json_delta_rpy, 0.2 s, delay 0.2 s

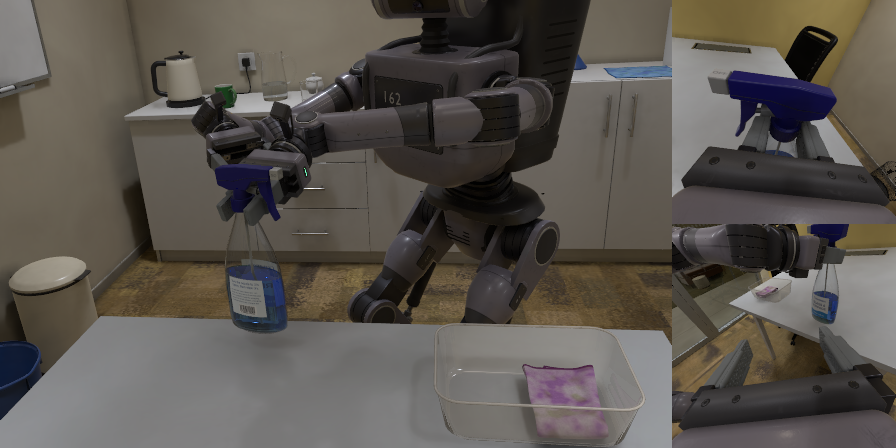R 561 45 197, 5 95 -31, 100 -6 0, 94. L 715 280 226, 87 40 -28, 41 -91 0, 37. Camera 1066 1029 532, -52 -76 -38, -81 59 -7

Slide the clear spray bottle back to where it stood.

{"left": {"position": {"x": 21.1, "y": 33.3, "z": -9.2}, "rotation": {"roll": -0.2, "pitch": -0.4, "yaw": 5.5}, "grip": 0.28}}
